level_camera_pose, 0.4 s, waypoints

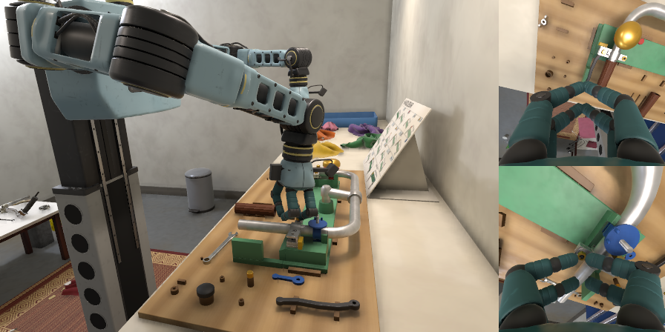R 69 287 592, -12 99 -3, 24 0 -97, 7, tips 19 -12 109, 19 12 109, -19 12 109, -19 -11 109. L 158 159 1042, 0 100 0, -5 0 -100, 0, tips 19 7 128, 19 -2 125, -19 -4 126, -19 6 127. Base. Camera 364, -2 26 96, 100 6 0
R517572398488599497524500403007t500500500i500500500m500500500r500500500 L540540511500600500495500400000t500500500i500500500m500500500r500500500 B500500500

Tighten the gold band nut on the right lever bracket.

R517572398488599497524500403005t500502500i500497500m500498500r500502500 L540540511500600500495500400004t500505502i500493503m500494502r500505502
